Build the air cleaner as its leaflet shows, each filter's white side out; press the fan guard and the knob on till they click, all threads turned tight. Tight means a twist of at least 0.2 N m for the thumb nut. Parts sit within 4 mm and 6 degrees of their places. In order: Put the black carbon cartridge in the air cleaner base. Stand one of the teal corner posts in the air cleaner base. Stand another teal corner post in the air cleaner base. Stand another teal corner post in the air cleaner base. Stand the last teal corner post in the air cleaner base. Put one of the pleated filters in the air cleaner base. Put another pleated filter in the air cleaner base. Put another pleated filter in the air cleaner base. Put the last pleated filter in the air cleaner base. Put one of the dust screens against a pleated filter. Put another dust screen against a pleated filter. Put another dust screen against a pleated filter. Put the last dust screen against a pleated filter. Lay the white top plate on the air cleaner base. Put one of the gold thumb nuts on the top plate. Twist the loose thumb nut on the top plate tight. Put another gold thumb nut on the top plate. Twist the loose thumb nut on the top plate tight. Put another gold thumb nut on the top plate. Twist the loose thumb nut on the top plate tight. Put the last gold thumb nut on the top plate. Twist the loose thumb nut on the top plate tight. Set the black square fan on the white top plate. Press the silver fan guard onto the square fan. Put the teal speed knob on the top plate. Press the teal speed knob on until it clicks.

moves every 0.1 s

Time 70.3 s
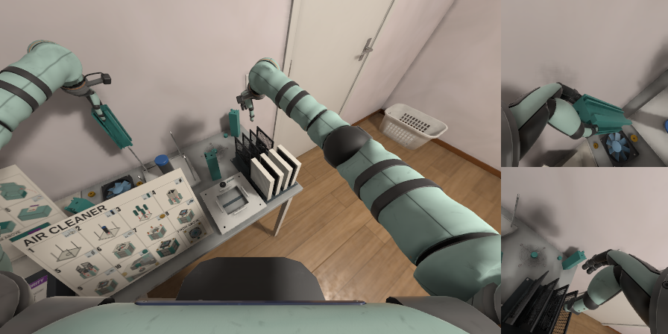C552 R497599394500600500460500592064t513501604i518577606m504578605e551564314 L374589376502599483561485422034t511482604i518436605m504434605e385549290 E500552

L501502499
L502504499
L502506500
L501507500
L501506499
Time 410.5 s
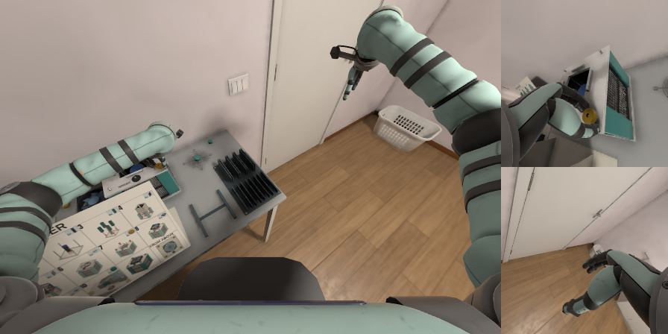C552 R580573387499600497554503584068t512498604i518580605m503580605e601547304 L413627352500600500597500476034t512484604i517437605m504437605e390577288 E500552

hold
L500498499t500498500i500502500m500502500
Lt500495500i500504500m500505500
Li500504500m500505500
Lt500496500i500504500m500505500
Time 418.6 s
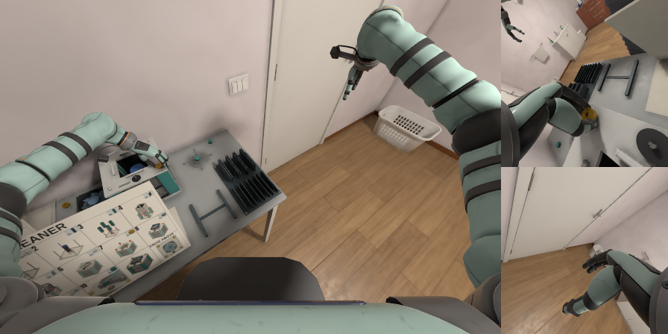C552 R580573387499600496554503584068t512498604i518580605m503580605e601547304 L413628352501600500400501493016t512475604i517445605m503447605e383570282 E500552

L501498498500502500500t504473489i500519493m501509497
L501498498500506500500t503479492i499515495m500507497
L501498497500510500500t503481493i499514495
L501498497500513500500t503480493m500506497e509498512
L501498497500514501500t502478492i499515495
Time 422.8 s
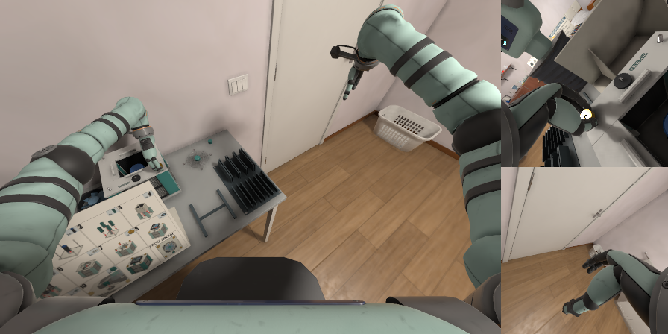C552 R580573387499600497554503584068t512498604i518580605m503580605e601547304 L411628352500600499452501587015t515474604i517447605m503446605e406568304 E500552

L500498499500509500500t496475489i500516494
L501498499500509500500i500516494
L501498499501508500500t495478491i500515495m502512495
Lt494480492i498510496m502511496
L502498498500501500500t493482493i498509497m502510496
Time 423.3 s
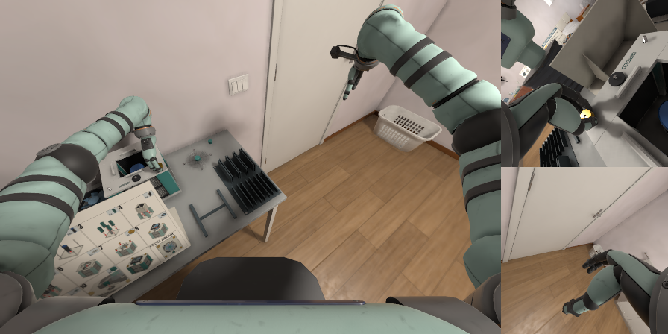C552 R580573387499600497554503584068t512498604i518580605m503580605e601547304 L411628352500600500462500592013t515473604i518449605m502445606e407568304 E500552

Lt493483494i498508497
L502498499t493484494i499507497m502510496
Lt493485494m502509496
Lt492486495i500506498
Lt496493498i500503499m501505498
Lt500500501i499500500m500501500
Lt500501500i499499500m500499500
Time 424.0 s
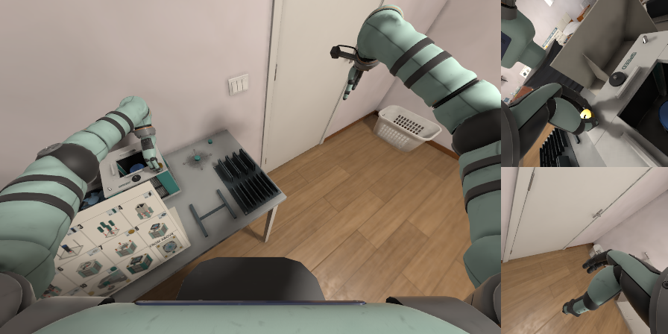C552 R580573387499600497554503584068t512498604i518580605m503580605e601547304 L411628352500600499462501592017t516475605i518447605m503444606e408568305 E500552

Lt499501500i500499500m500499500
Lt499502500i500498500m500498500
Lt499503500i500498500m500498500
Lt498509499i499491500m500492499
Lt497512499i499487500m500491499
Lt498509500i500490500m501494499
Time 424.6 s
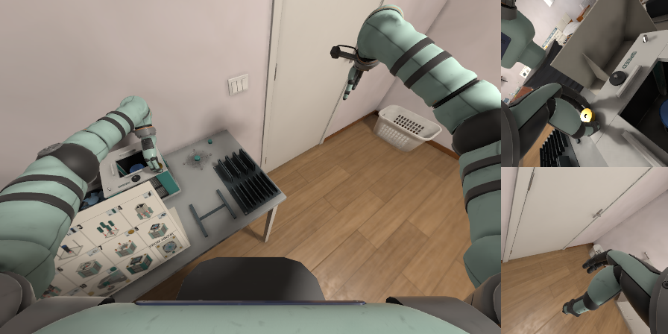C552 R580573387499600496554503584068t512498604i518580605m503580605e601547304 L412628352500600499462501593034t514483604i517438605m503436605e407568304 E500552

Li500496500
hold
hold
Lt500499500
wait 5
L500496498500499500500
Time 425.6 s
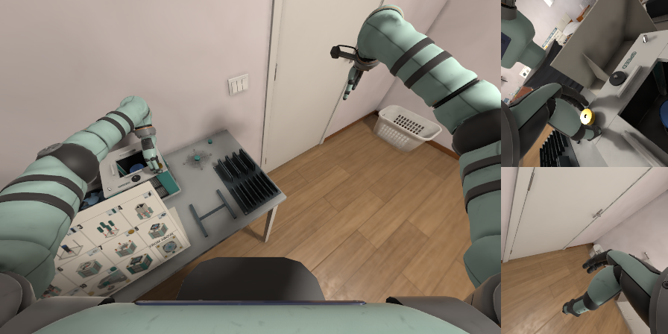C552 R580573387499600496554503584068t512498604i518580605m503580605e601547304 L412628352500600499462501593041t513487604i518433605m504434605e407568305 E500552

L500493498500496500500
L502488497500492500500
L505481496501487500500
L512475495501483500500
L520471493500482499500
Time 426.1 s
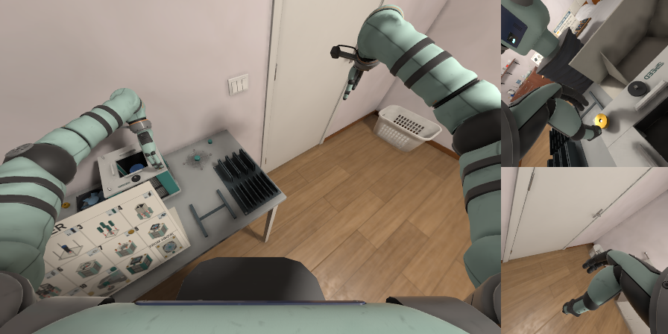C552 R580573387499600496554503584068t512498604i518580605m503580605e601547304 L414620351499600500445499584041t513487604i518433605m504434605e400564301 E500552

L527468491499481499500
L533467491499481499500
L535468491500481499500
L535468490500481499500e488486493
L535467490499481499500
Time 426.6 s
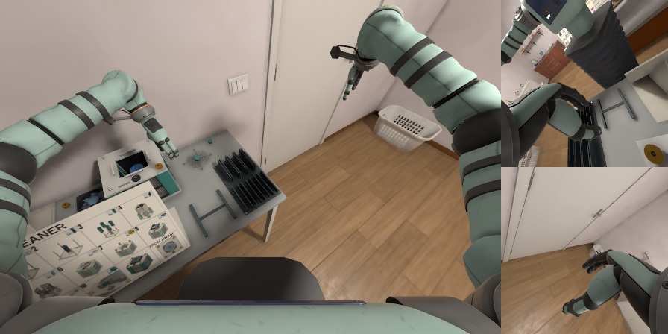C552 R580573387499600496554503584068t512498604i518580605m503580605e601547304 L433602346499600500418499557041t513487604i518434605m504434605e390557295 E500552

L535467491499481499500
L535467491500481498500
L535467491500481498500
L535467491500481499500
L535467491500481499500
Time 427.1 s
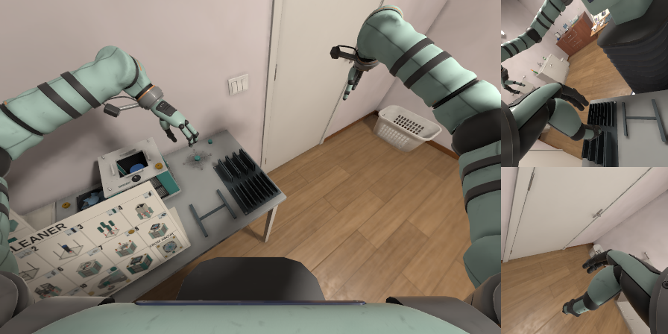C552 R580573387499600496554503584068t512498604i518580605m503580605e601547304 L452584342499600500403499524041t513487604i518434605m504434605e387550293 E500552

L535466491500481499500
L535466490500481499500
L534468491500482499500
L533469491500482499500
L527474492500485499500
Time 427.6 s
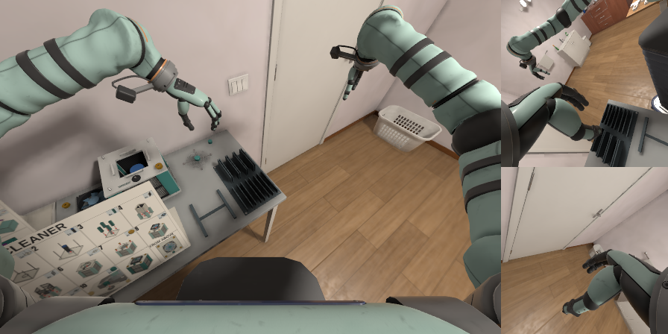C552 R580573387499600496554503584068t512498604i518580605m503580605e600547304 L471568338500600500401499489041t513487604i518434605m504434605e389540296 E500552

L518482495501490499500
L510489497501495499500
L503495498500498499500
hold
hold
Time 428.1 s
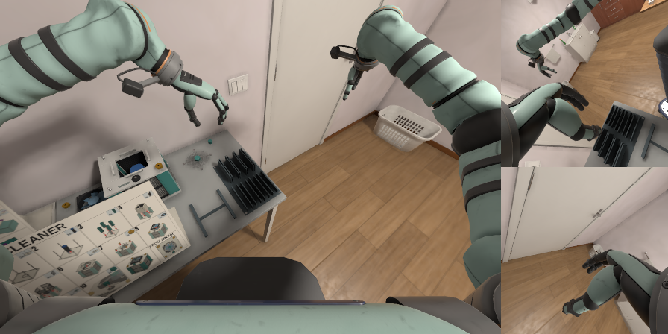C552 R580573388499600496554503584068t512498604i518580605m503580605e600547304 L474564337501600500402501482041t513487604i518434605m504434605e391536297 E500552

hold
hold
B497505500
B492513500
B486522501
B481531501
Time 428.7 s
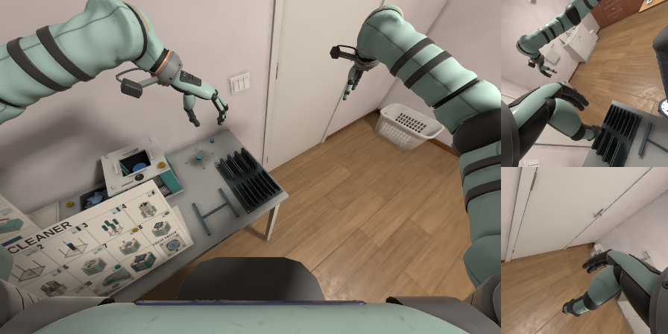C552 R579574387499600496554504584068t512498604i518580605m503580605e597547302 L474564336500600500402500482041t513487604i518434605m504434605e387536294 E500552

B476539501
B472546501
B469551502
B467553502
B465555501
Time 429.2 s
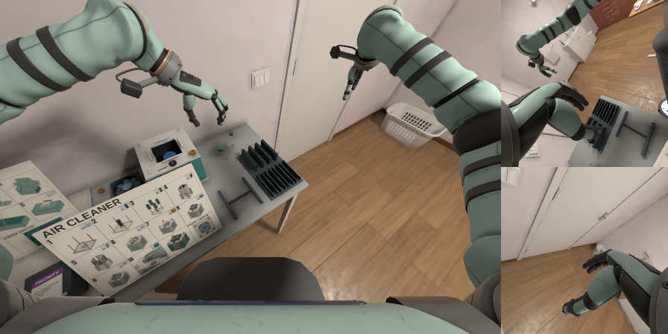C552 R580573387499600497554503584068t512498604i518580605m503580605e601547304 L474564337501600500402501482041t513487604i518434605m504434605e391536296 E500552

B466555501
B467554502
B469551502
B472545501
L502499500 B476538501
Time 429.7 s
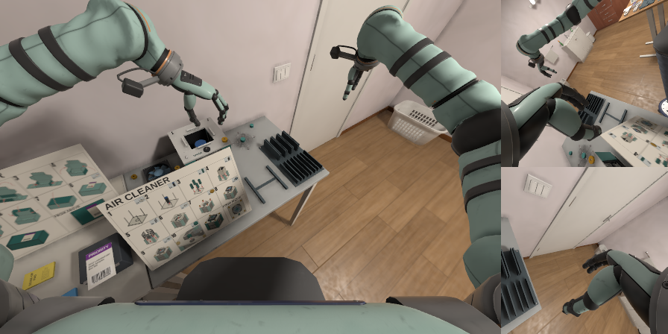C552 R580572388500600497554503584068t512498604i518580605m503580605e602547305 L475564337501600500402501482041t513487604i518434605m504434605e393536298 E500552

B480532501
B486523501
B492513500
hold
hold
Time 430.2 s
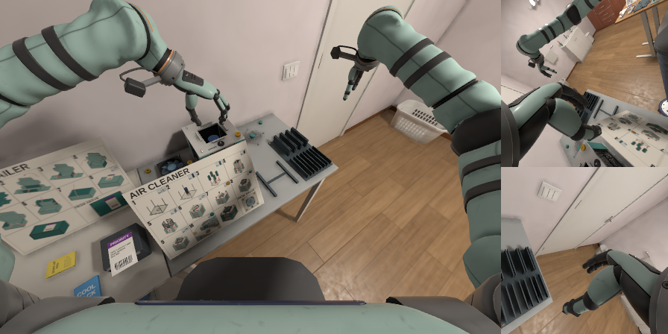C552 R581573388500600497554503584068t512498604i518580605m503580605e602547305 L475564338501600500402501482041t513487604i518434605m504434605e393536298 E500552

hold
hold
hold
hold
hold
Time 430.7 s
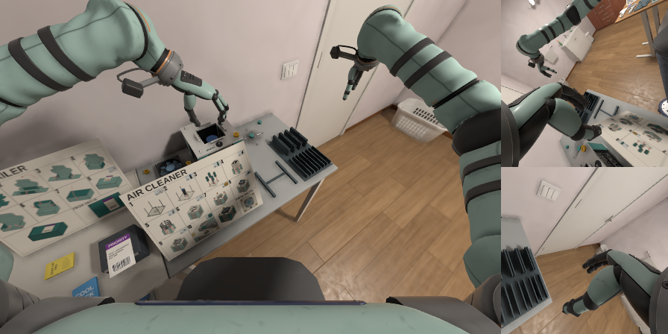C552 R580573387499600497554503584068t512498604i518580605m503580605e601547304 L474564337501600500402501482041t513487604i518434605m504434605e391536297 E500552

hold
hold
hold
hold
R499502498e499506501 L499503498e501506502
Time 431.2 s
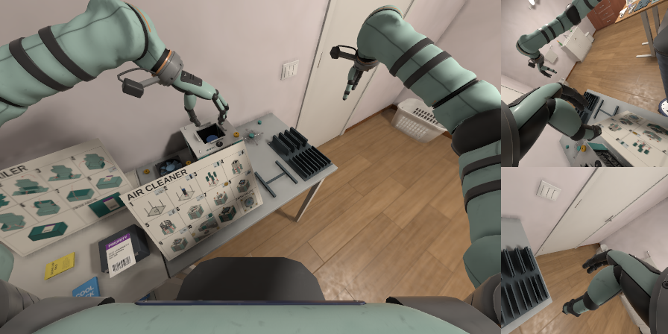C552 R580573387499600496554503584068t512498604i518580605m503580605e600547304 L474564337501600500402501482041t513487604i518434605m504434605e391536296 E500552

R499509498e499513502 L499509498e501514503
R500515499e499520503 L499515499e501521504
R500519500e499524503 L500519500e501525504
R500525499e500526503 L501524500e500527504
R500521499e501522503 L500521499e500522503
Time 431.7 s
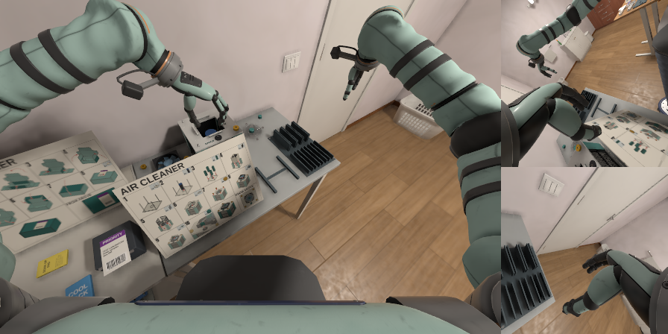C553 R580575386499600496554503584068t512498604i518580605m503580605e601550303 L474566336501600500402501482041t513487604i518434605m504434605e391540297 E500552

R500518498500500500500e501521503 L500518498e499521503
R500516498e500520504 L500517498e500521504
R499515498e500519504 L500515499500500500500e500519504
R499516499e501518504 L499515499e500519504
R500518499e501520504 L499518499e499521504
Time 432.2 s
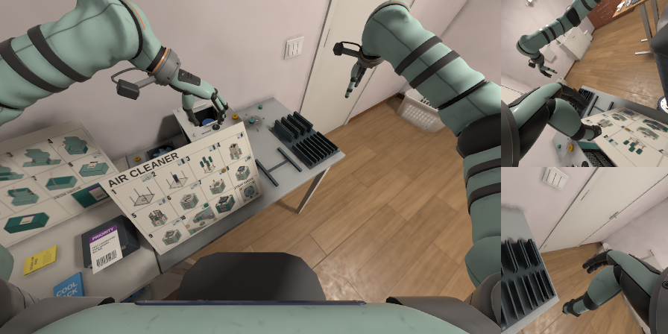C554 R580575383499600496554503584068t512498604i518580605m503580605e603550301 L475566333501600500402501482041t513487604i518434605m504434605e390540295 E500552

R500517499e501520504 L500518499e500521505
R500515499e501519504 L500516499e500519505
R500515498e501519504 L500515499e500519505
R500514498e501517504 L500514499e500518505
R500514499e501516504 L500514498e499517505
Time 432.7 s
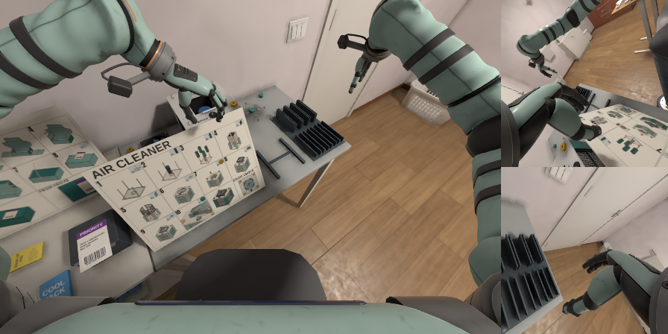C556 R580574379500600496554503584068t512498604i518580605m503580605e604550298 L474565328501600500402501482041t513487604i518434605m504434605e389540292 E500552

R500515499e502517505 L500515498e499519505
R500517498e503520505 L500517499e499521506
R500518498e503521505 L500519499e499522506
R499516499e503518505 L500517498e499521506
R500512498e503515505 L499512498e499519506
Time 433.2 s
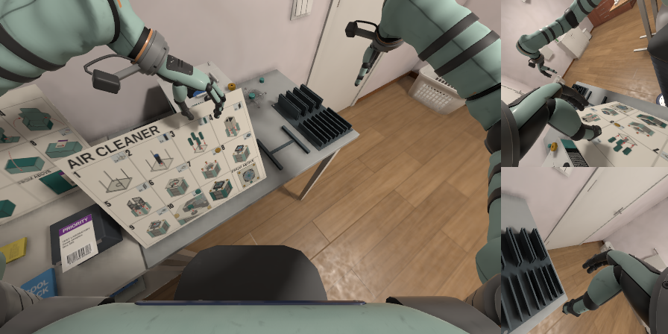C559 R580572373499600496554503584068t512498604i518580605m503580605e607547294 L475563322501600500402500482041t513487604i518434605m504434605e388537288 E500552

R500506497e503511504 L499507498e499514505
R499499497e501503503 L500501497e500507502
R500497498
hold
hold
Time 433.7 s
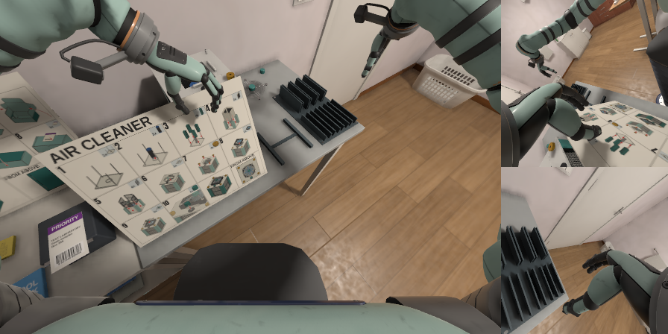C560 R580568370499600496554503584068t512498604i518580605m503580605e608543292 L474559319501600500402501482041t513487604i518434605m504434605e388535287 E500552

hold
L495499500500498500500
L490497499500495500500
L480494497500491500500
L471491496500487500500
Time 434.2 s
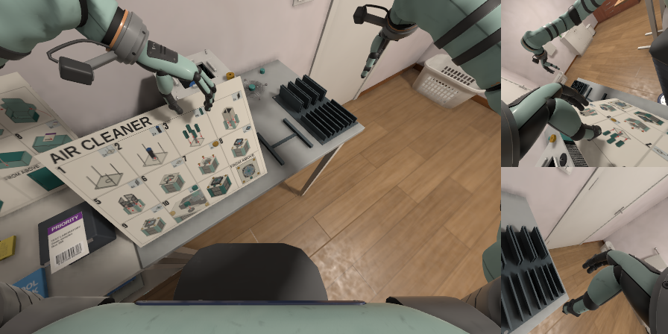C560 R580568370499600496554504584068t512498604i518580605m503580605e608544291 L471558319501600500403501477041t513487604i518434605m504434605e384533282 E500552

L464489496500484500500
L461488497500483500500
L460488498500482500500
L460489498500481501500
L461491500499481501500
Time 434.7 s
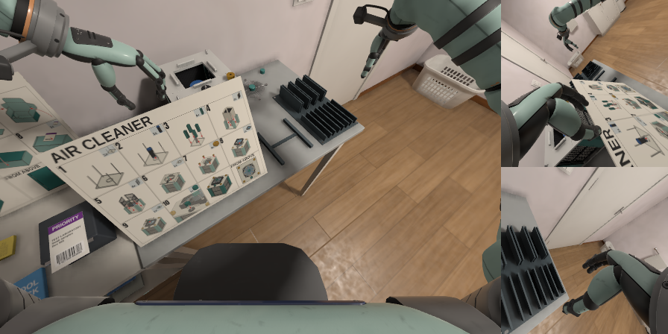C560 R580568370499600496554503584068t512498604i518580605m503580605e608544292 L451553318501600501415501447041t513487604i518434605m504434605e373526261 E500552

L462494502499481500500
L463497504500482500500
L463500506500482501500
L463502507500481501500
L465502508500481501500
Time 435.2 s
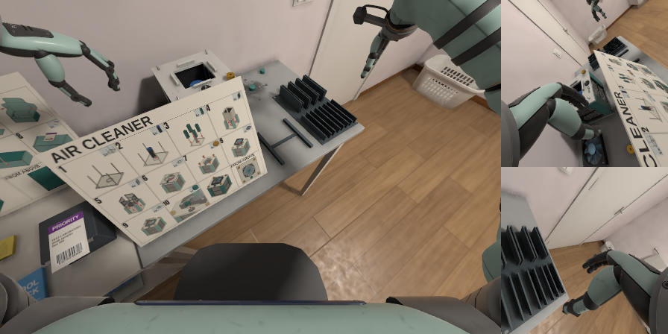C560 R580568370499600496554503584068t512498604i518580605m503580605e608544292 L428551321501600500442501419041t513487604i518434605m504434605e370520244 E500552

L465504509500481501500
L465506510500481501500
L467510513500482501500
L468513516500482500500
L468515517501481500500
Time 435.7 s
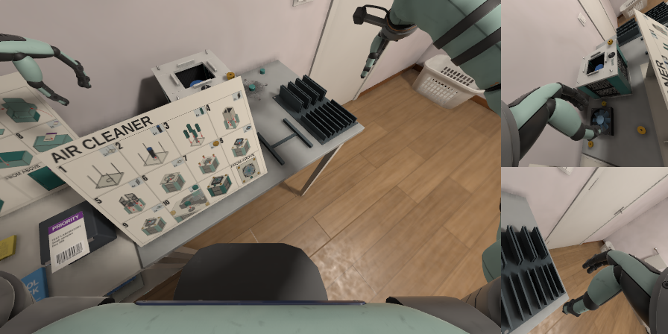C560 R580568370499600496554503584068t512498604i518580605m503580605e608544292 L409556328501600500474500403041t513487604i518434605m504434605e370518240 E500552

L468517518501481501500
L469518518500481501500
L470518519500481501500
L471521522501481501500
L472525524501482501500
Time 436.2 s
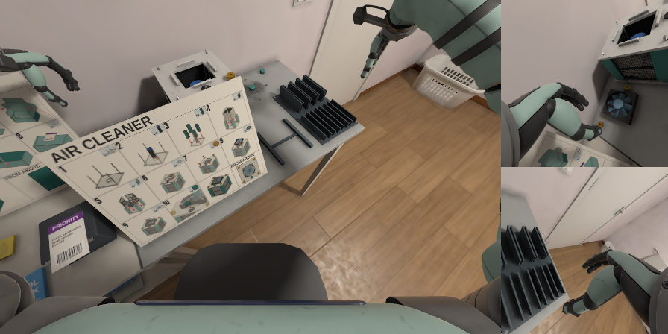C560 R580568370500600496554503584068t512498604i518580605m503580605e608544292 L391567339501600500510500401041t513487604i518434605m504434605e369523245 E500552

L472529527500482501500
L473531528500481501500
L474532529501481501500e505523532
L475532528501482501500
L480535524501485501500
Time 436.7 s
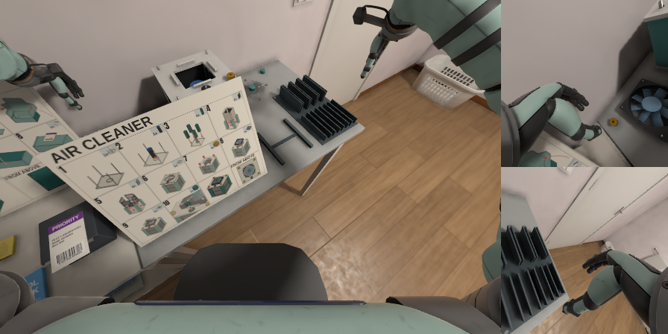C560 R580568370500600496554503584068t512498604i518580605m503580605e609544292 L375585355501600499544499410041t513487604i518434605m504434605e371535260 E500552

L485539518501488501500
L491544511501492501500
L497548505501496501500
L500547502
L502542500
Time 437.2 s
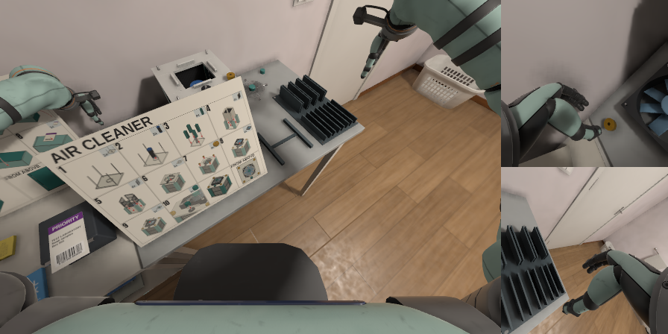C560 R580568370500600496554503584068t512498604i518580605m503580605e609544292 L370607360500600500555500417041t513487604i518434605m504434605e374548268 E500552

L502530499
L502517499
L502506499
hold
L501498499
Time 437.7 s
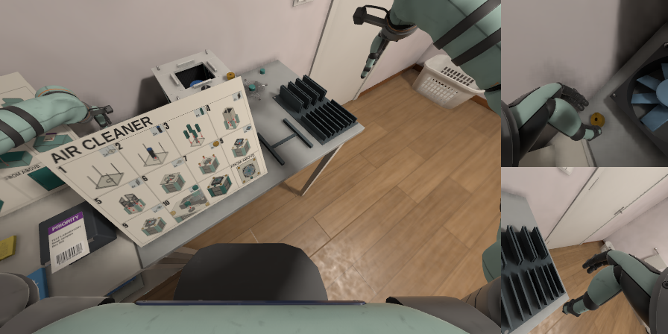C560 R580568370500600496554503584068t512498604i518580605m503580605e609544292 L370619361500600500555500417041t513487604i518434605m504434605e375553269 E500552

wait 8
L501501499
L502504498
L502508498
L502511498
L501509498
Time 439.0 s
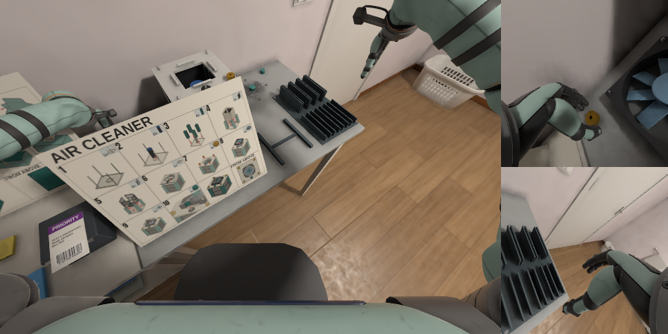C560 R580568370500600496554503584068t512498604i518580605m503580605e609544292 L371623360500600500555500417041t513487604i518434605m504434605e375555270 E500552

L500506499
hold
L501499499
hold
hold
Lt500495500i500505500m500504500
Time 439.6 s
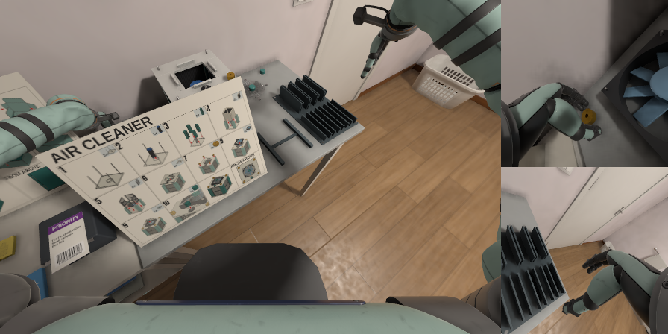C560 R580568370500600496554503584068t512498604i518580605m503580605e609544292 L371625360500600500555500416041t513487604i518434605m504434605e376556270 E500552

hold
Li500505500m500504500
Lt500496500i500504500m500504500
Li500504500m500504500
Lt499496500i500504500m500504500
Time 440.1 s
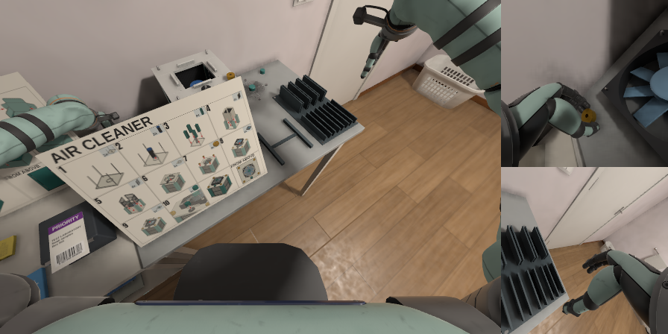C560 R580568370500600496554503584068t512498604i518580605m503580605e609544292 L371625360500600500555500416027t513481604i517441605m504441605e376556270 E500552

Lt499496500i500504500m500504500
Lt500496500i500504500m500504500
Lt500496500i500504500m500504500
Lt500501500i500502500m500504500
Lt500497499m499500500
Lt501490497i500505498m500501499
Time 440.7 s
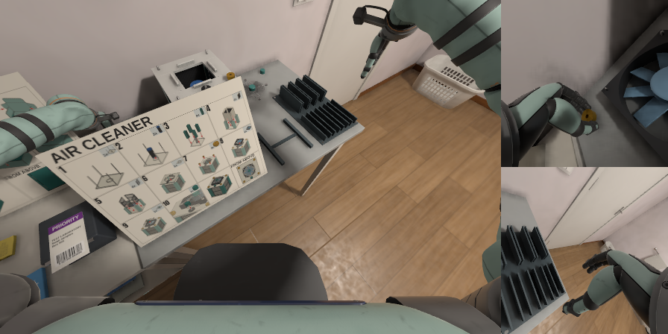C560 R580568370500600496554503584068t512498604i518580605m503580605e609544292 L371625360500600500555500417021t512479605i518445605m504445605e376556270 E500552

Lt502483495i500508497m500503498
Li500509497m500505498
Li499510497
Lt501486496
hold
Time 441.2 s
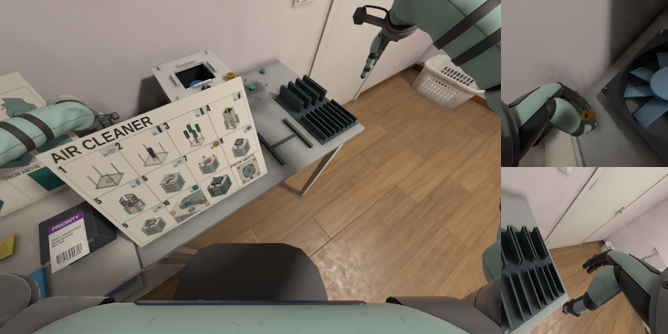C560 R580568370500600496554503584068t512498604i518580605m503580605e609544292 L371625360500600500555500417017t513475604i518446605m503445605e376556270 E500552

Lm501505498
hold
hold
Le502512499
Le502521496
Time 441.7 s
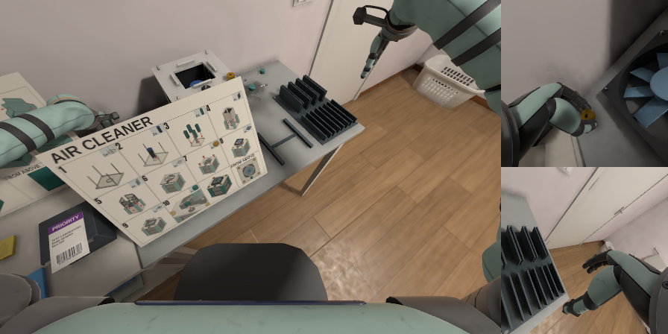C560 R580568370500600496554503584068t512498604i518580605m503580605e609544292 L371625361500600500555500416017t513476604i517446605m504445605e376558269 E500552

Le504526496
Le505526497
Le507527497
Le509529498
Le511527499
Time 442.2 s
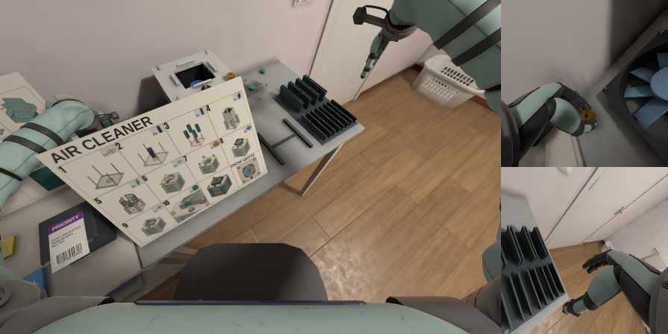C560 R580568370500600496554503584068t512498604i518580605m503580605e609544292 L371625360500600500555500416017t513476604i517446605m504445605e378572266 E500552

hold
hold
hold
L501498499500500500500
hold
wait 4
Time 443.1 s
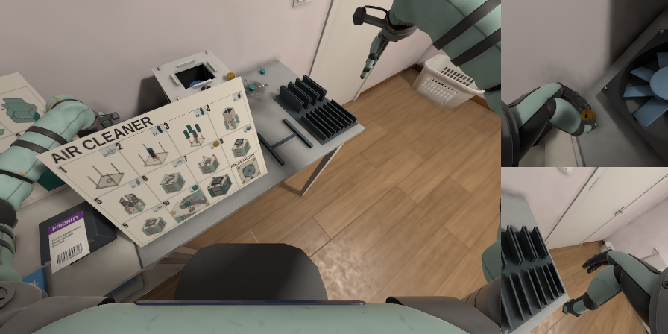C560 R580568370500600496554503584068t512498604i518580605m503580605e609544292 L371625360500600500555500417017t513476604i517446605m504445605e380575266 E500552

L500495499
L500490499
L501483499
L501470499t500486496
L501458499
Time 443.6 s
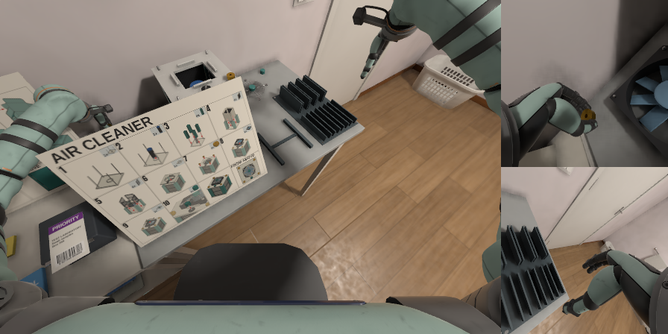C560 R580568370500600496554503584068t512498604i518580605m503580605e609544292 L371615360500600500555500417017t512476604i517446605m504445605e378572266 E500552

L500450498
L502448497
L507451493
L513460486
L520471477
